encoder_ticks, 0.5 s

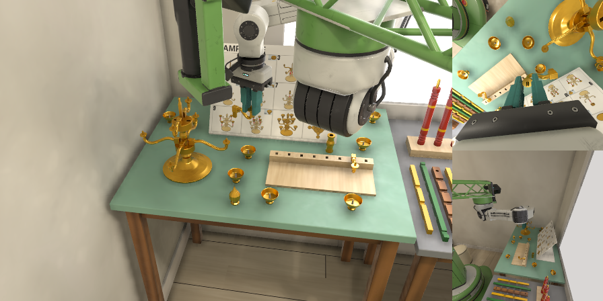R joints 67 103 -98 119 -83 77 -65, 691 -54 218, 1 0 -100, 90 44 0, 20. Torso joints 416. Base. Camera -120 425 765, 73 -36 -59, -47 -88 -4
2809,3218,931,3405,1104,2920,1305,20,416,0,0,2048

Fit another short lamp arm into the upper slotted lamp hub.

2599,3207,947,3263,1132,2962,1101,0,416,0,0,2048
